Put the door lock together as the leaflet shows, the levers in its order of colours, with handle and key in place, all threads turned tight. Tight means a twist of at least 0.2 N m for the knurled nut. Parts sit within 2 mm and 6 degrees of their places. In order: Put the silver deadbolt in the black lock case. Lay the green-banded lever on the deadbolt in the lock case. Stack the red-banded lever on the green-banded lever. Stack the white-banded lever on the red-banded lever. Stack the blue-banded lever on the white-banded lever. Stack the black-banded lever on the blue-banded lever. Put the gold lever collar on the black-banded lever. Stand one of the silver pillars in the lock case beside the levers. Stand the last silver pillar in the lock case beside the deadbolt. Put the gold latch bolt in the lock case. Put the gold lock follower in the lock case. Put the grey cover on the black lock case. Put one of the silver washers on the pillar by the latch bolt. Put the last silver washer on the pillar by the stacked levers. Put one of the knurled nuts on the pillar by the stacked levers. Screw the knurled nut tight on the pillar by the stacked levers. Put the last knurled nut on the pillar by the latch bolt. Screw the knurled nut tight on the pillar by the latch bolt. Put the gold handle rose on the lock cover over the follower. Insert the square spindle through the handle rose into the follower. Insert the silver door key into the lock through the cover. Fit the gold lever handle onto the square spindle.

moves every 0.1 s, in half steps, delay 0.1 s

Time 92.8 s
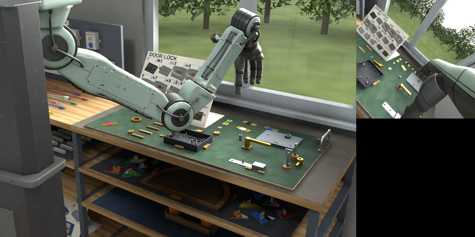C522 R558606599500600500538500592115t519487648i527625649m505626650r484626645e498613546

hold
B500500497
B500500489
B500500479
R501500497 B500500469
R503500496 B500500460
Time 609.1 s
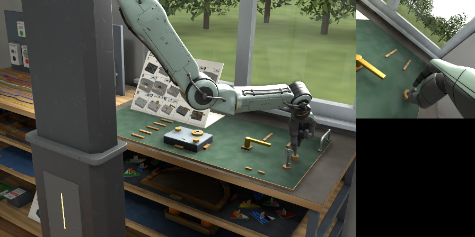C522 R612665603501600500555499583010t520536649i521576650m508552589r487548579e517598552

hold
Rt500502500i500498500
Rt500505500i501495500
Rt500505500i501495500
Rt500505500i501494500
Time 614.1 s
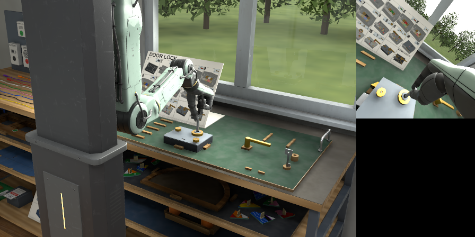C522 R522653642503600504564495577000t519545648i522566650m508554576r487552568e464614540

R497506499504500495500
R500508500
R500512500
R500514500
R500518500
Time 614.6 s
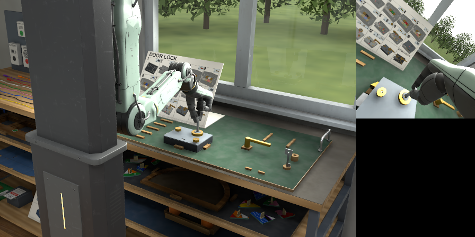C522 R522655642505600506564492577000t519545648i522566650m508554576r487552568e463614538

R500520500
R499512498
R499504498
hold
hold
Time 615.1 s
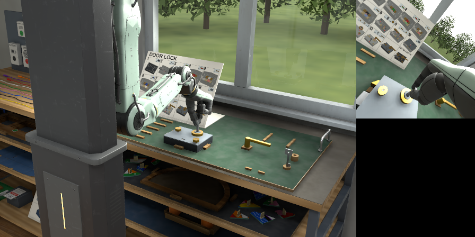C522 R522658642505600506564492577000t519545648i522566650m508554576r487552568e463614537

R500500500
R497496499
hold
hold
hold
hold
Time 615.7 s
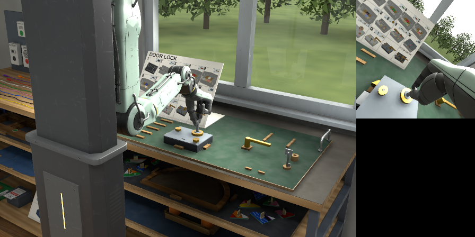C522 R521658642505600506564492577000t519545648i522566650m508554576r487552568e462614537

R501500502
R501504502
R500506500
R500504500
hold
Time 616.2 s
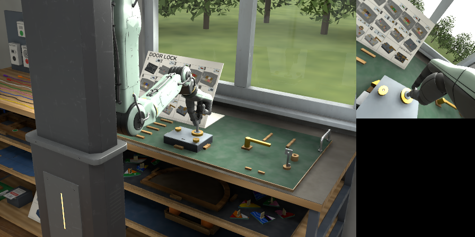C522 R521658642505600506564492577000t519545648i522566650m508554576r487552568e463614537

hold
R499502498502500499500
R499502498504500498500
R499506498
R500508500
R500512500
